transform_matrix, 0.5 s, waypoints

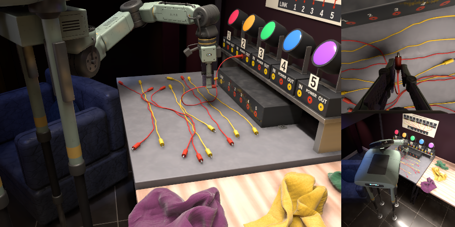R 612 -249 105, 6 -5 -100, -65 -76 0, 12. Base. Camera -224 -979 516, 60 67 -44, 75 -66 0
matrix: 0.760 -0.647 0.060 0.612 -0.645 -0.763 -0.055 -0.249 0.081 0.003 -0.997 0.105; gripper: 0.012
base: 0.000 0.000 0.000

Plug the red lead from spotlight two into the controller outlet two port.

matrix: 0.868 -0.491 0.069 0.686 -0.490 -0.871 -0.036 -0.242 0.078 -0.003 -0.997 0.057; gripper: 0.000
